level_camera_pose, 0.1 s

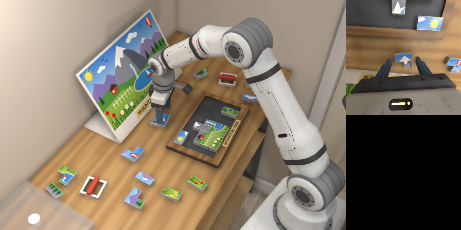R -33 1088 1038, 0 100 0, -32 0 -95, 67. Base. Camera 1136, 0 73 69, 100 0 0
R492772510500600500468500405067 B500500500

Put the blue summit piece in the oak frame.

R492773510500600500468500405067
